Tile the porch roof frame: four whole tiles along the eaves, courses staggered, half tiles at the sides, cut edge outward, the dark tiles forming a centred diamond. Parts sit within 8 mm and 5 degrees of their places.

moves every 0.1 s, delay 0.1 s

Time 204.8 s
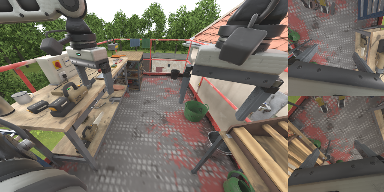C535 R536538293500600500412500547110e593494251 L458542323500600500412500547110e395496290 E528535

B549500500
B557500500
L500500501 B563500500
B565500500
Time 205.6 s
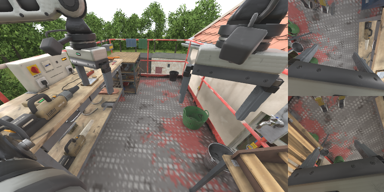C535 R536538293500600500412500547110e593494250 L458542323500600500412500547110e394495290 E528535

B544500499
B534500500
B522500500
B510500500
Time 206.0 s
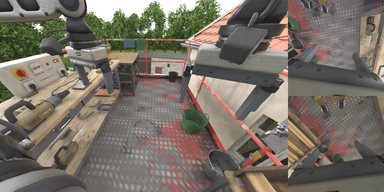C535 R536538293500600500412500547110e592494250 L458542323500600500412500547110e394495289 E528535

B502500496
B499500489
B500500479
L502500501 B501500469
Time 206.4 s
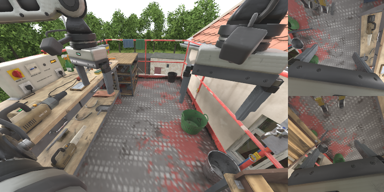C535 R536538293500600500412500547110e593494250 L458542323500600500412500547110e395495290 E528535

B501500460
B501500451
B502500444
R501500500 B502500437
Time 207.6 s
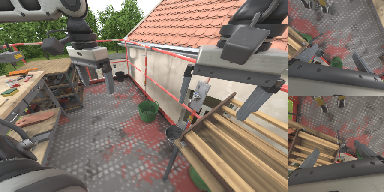C535 R536538293500600500412500547110e593494250 L458542323500600500412500547110e395495290 E528535

B502500424
B502500429
B501499435
B501499441
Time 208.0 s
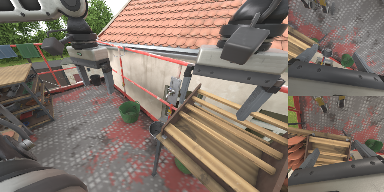C535 R536538293500600500412500547110e593494250 L458542323500600500412500547110e395495290 E528535

B501500448
R499500500 L499500500 B501500456
B501500465
B501500474
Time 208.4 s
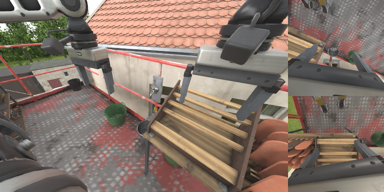C535 R536538293500600500412500547110e593494250 L458542323500600500412500547110e395495290 E528535

B500500484
R499500501 L499500500
hold
hold
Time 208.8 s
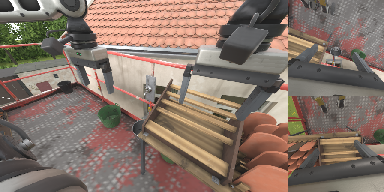C535 R536538293500600500412500547110e593494250 L458542323500600500412500547110e394495290 E528535

hold
hold
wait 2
E492500
E469501
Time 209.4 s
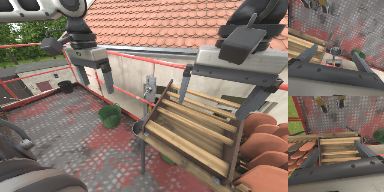C535 R536538293500600500412500547110e593494250 L458542323500600500412500547110e394495290 E528535

E436503
E403504
E379505
E370506
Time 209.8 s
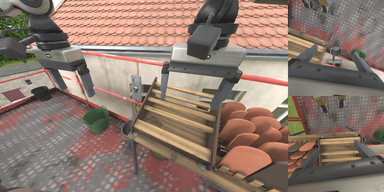C536 R521538300500600500404500527110e586494270 L438541313500600500404500527110e384495266 E516536

E378506
E402504
E438503
hold
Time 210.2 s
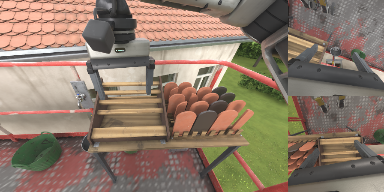C537 R482537302500600500403500476110e553493308 L404541272500600500403500475110e380495205 E486537

hold
hold
hold
hold
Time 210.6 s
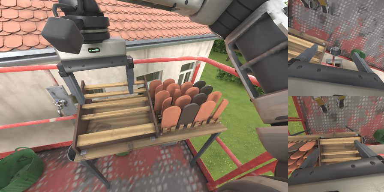C537 R475537300500600500406500465110e544493314 L400541262500600500406500465110e383494192 E479537

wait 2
R499500499
R498501498498500502500
R495502495496500503500
R492502492494500505500
R489502488492501507500e502505503
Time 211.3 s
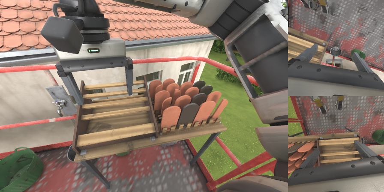C537 R474537299498600497406497466110e545494314 L400541262500600500406500465110e383494192 E479537

R486502485490501509500e504506504
R484501483488501510500e503509505
R482499481485502512500e504512506
R480496478483503514500e505514507
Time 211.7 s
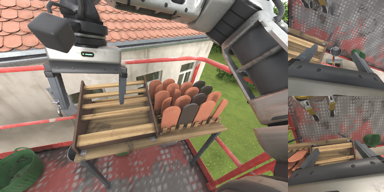C537 R468538293485597483407480468110e545497316 L400541262500600500406500465110e383494192 E479537

R478491477481505515500e505516508
R477487477479506515500e505518508
R476482478477507516500e506518507
R475476481475508517500e507520507
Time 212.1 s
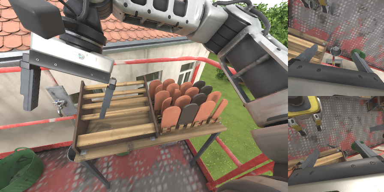C537 R458535284464584459413454484110e548504319 L400541262500600500406500465110e383494192 E479537

R476470485473510518500e508521507
R478465491471512518500e509523507
R479460498470513517500e509523506
R481457508468515517500e509525505
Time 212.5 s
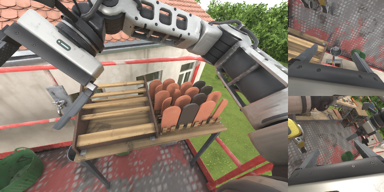C537 R448522277438551440428434518110e551512322 L400541262500600500406500465110e383494192 E479537

R484456518466517516500e510526504
R488457529465519515500e511527503
R492460540464520514500e511527502
R497466552464521513500e513528501
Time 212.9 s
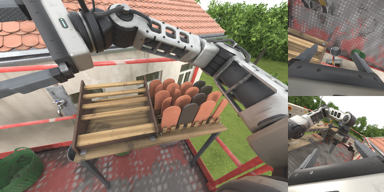C537 R441503284417504445453440565110e555522324 L400541262500600500406500465110e383494192 E479537

R502474561463523511500
R507485568462524510500
R513497573462524508500
R519509577463525506500e513528495
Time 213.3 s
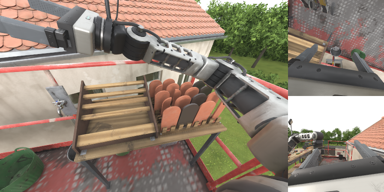C537 R442493309407468483489481598110e561534324 L400541262500600500406500465110e383495192 E479537

R525521577463526505500e514526494
R529535574463526502500e514525493
R535545568464526501500
R540555561466526499500e515521491
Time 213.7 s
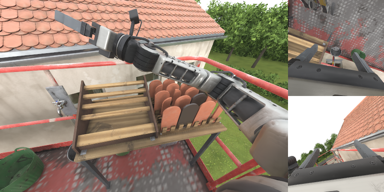C537 R452501341413467537524536590110e567545321 L400541262500600500406500465110e383495192 E479537

R549559556470528497500e517518490
R568560560476533492500e523512488
R595556569480538488500e535505484
R615550568482539486500e542498480
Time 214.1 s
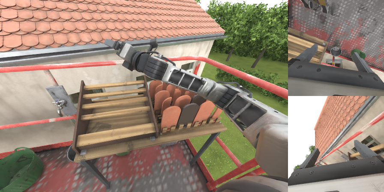C537 R474526367438497578557566549110e576552317 L400541262500600500406500465110e383494192 E479537

R625542557481537487500e541491479
R632533545478538492500e536487480
R628523530475538499500e527487484
R611515513474534505500e517490489
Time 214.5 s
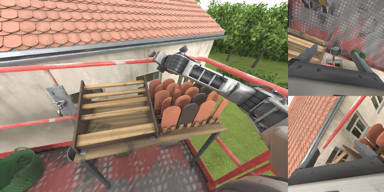C537 R519543389482526595580561498110e593550308 L400541262500600500406500465110e383494192 E479537

R591511498475528508500e512491492
R575509488476524510500e510491493
R562507482478520511500e508490495
R550505479480516511500e508492494
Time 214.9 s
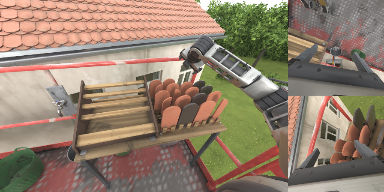C537 R567550392522563574557553438110e599545303 L400541262500600500406500465110e383494192 E479537

R539503477483512511500e506496495
R530502478485510510500e506497494
R523502480487507509500
R517499483490505508500
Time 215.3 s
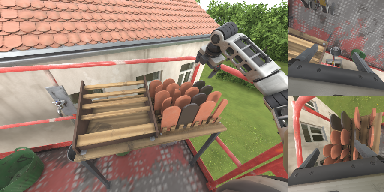C537 R585552383522584550535541416110e603543301 L400541262500600500406500465110e383494192 E479537

R512499486492504506500
R508500490495503504500
R505500494497501503500
hold
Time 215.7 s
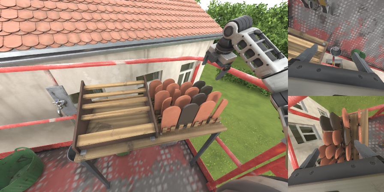C537 R591552376516591538527533410110e604541299 L400541262500600500406500465110e383494192 E479537

hold
hold
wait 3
R499500501
hold
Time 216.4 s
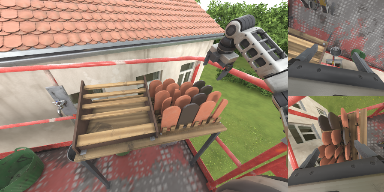C537 R591552376515592537526533409110e605541299 L400541262500600500406500465110e383494192 E479537

R500500500
hold
R501500500500501500460 L499500500
R507504502499501499460 L488503503503496503500
R516509505497501497460 L475507505506492507500
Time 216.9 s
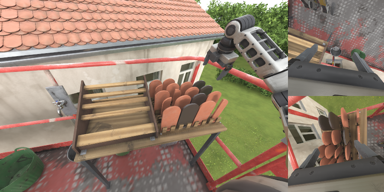C537 R591552376515592537526533409099e604541299 L400541262500600500406500465110e383494192 E479537

R526516509495501496482 L469508506507491509500
R532523512495501496500 L469508507507490509500
R536528512494501495500 L469508507507490509500
R536529511494502493500 L468508507507490510500
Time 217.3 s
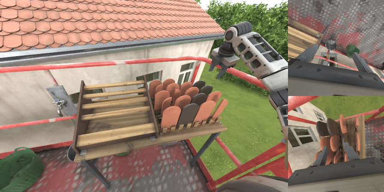C537 R601558379520593531526526407052e604541300 L388544264488599509412494453110e381499189 E479537

R534531509493503492500 L468507507507490510500
R533533507491504491500 L469507506507491509500
R528534505491505491500 L474506505506492507500
R522533504492505492500 L480505504505494506500
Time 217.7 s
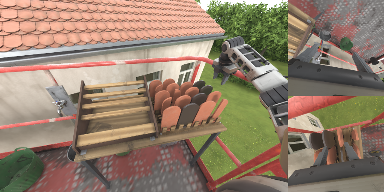C537 R616572383531593519524512404052e599543304 L374547267473595516421488440110e380505188 E479537

R516529503494503494500 L489502502503496504500
R510523502496502496500
R505514500498501498500 L500500500
hold
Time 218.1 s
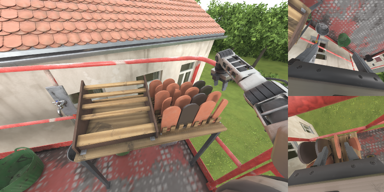C537 R624584384540591508519501402052e593544309 L369548268467593518426487434110e379507187 E479537

hold
hold
R500518501
R500535501
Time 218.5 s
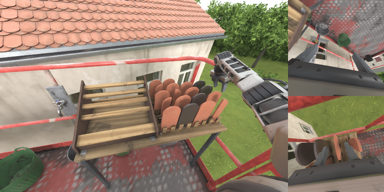C537 R624586384540591508519500402052e593545309 L369549268467593518426487434110e379507187 E479537

R499537501
R499527501
R499514500500499500500
hold
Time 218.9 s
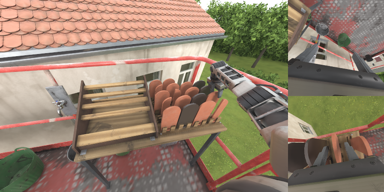C537 R624599385540591508519500402052e591550309 L369549268467593518426487434110e379507187 E479537

hold
R500500500500500500460
R500500500500500500460
R500500500500500500468
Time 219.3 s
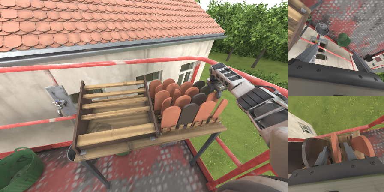C537 R624600385540591508520500402048e591550309 L369549268467593518426487434110e379507187 E479537

hold
R500498500
R500489500
R500477500
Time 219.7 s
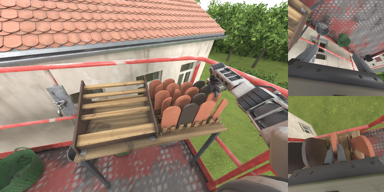C537 R624600385540591508520500402010e591550309 L369549268467593518426487434110e379507187 E479537

R500466500
R499458500 L499500499
R499453500503501500500
R497449500507501500500
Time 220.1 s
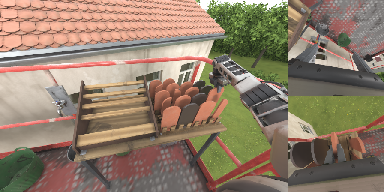C537 R623588385540591508520500402010e592546309 L369549268467593518426486435110e379507187 E479537

R494446499509501499500
R489444499510501498500
R482446498511500498500
R475449496513498498500
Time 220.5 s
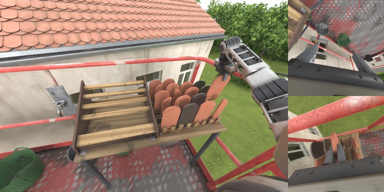C537 R621566384541589518519511402010e597541307 L369548268467593518426486434110e379507187 E479537

R467455495514497498500
R460462494516496499500
R453471494517494501500
R449479493518493502500
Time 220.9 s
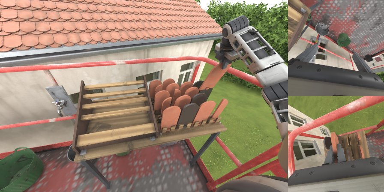C537 R607547383542583537523530407010e601539303 L369549268467593518426486434110e379507187 E479537

R447488492518492503500e510503489
R445495492517491503500
R445501491517492505500
R444506490517492506500
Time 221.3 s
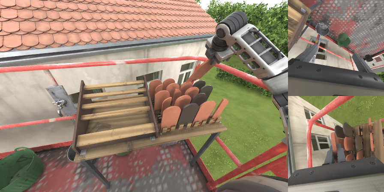C537 R589541380536573559530551419010e605541299 L369548268467593518426486434110e379506187 E479537

R446510488517492507500
R446514487516492507500
R447517486516493508500
R448520485515494508500
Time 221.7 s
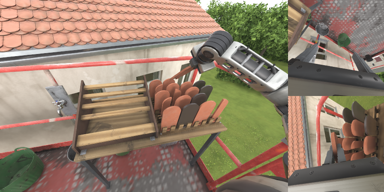C537 R563545375521556580534573440010e606545296 L369548268467593518426486434110e379506187 E479537

R451522484514495508500
R453524483513495508500
R456526482513496509500
R458527481513498509500
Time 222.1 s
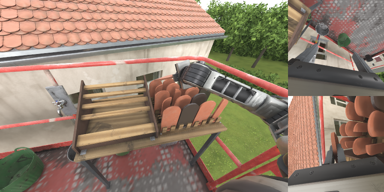C537 R541555368509540591528587460010e602555297 L369548268467593518426486434110e379506187 E479537

R459529480512499508500
R461530479512500508500
R465532478511501508500
R467533477511502507500
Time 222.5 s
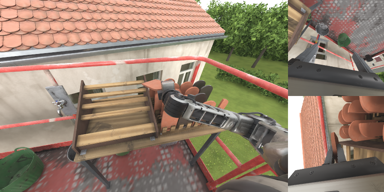C537 R524568359503524597518595476010e591571297 L369548268467593518426486434110e379506187 E479537

R469534476511503506500
R472536474510504506500
R476537473509506506500e470527483
R479538473509507505500e469524482
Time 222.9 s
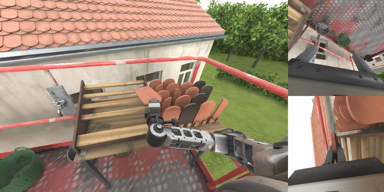C537 R510584349507510599508599489010e578587291 L369548268467593518426486434110e379506187 E479537

R483537474508507504500e471523479
R487535475506507504500e474523471
R493529479505506503500e480518472
R497523485504505501500e486512477
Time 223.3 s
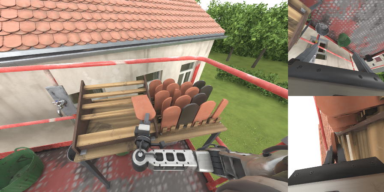C537 R503601338517501598501600499010e565598281 L369549268467593518426487435110e379507187 E479537

R499512492e493506487
hold
hold
hold
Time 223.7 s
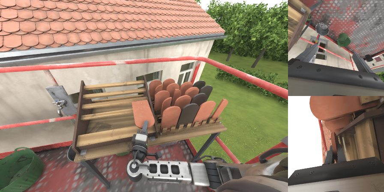C537 R502608334522499598500600501010e561601274 L369549268467593518426486434110e379507187 E479537

R500498501502500501500
hold
R502503502
R504511506503500501500
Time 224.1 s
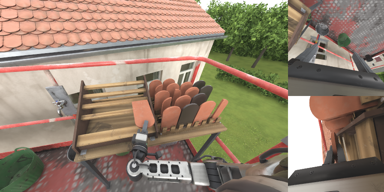C537 R502608334522499598499600501010e561601275 L369549268467593518426487435110e379507187 E479537

R505516507
R503516505
R502513502
R502509499
